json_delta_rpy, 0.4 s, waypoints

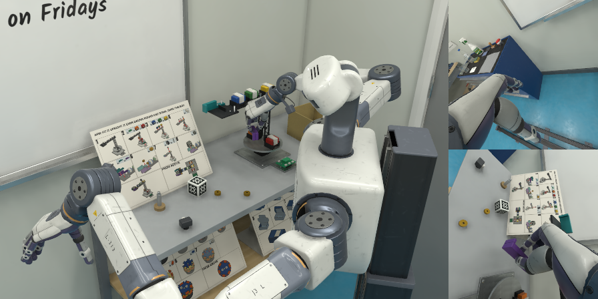R 310 -599 213, 11 -32 -94, 92 39 -3, 0, tips 16 37 124, 16 59 125, 6 45 62, -10 43 56, -22 42 51. L 599 309 332, 0 0 -100, -100 0 0, 96, tips 15 12 123, 21 -106 124, 4 -106 125, -13 -107 122, -28 -104 102. Base. Camera 121 1047 1039, 16 -86 -48, -98 -19 1

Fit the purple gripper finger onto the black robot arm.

{"right": {"position": {"x": 39.1, "y": 25.1, "z": 78.4}, "rotation": {"roll": 0.0, "pitch": -0.5, "yaw": -26.5}, "thumb": {"thumb_x": 2.3, "thumb_y": 13.9, "thumb_z": -4.9}, "index": {"index_x": 2.7, "index_y": -13.6, "index_z": -5.1}, "middle": {"middle_x": 0.0, "middle_y": -0.4, "middle_z": 0.3}, "ring": {"ring_x": -0.1, "ring_y": 0.3, "ring_z": -0.4}, "little": {"little_x": 0.4, "little_y": 0.0, "little_z": 0.0}}, "left": {"position": {"x": -0.1, "y": 0.1, "z": 0.0}}}
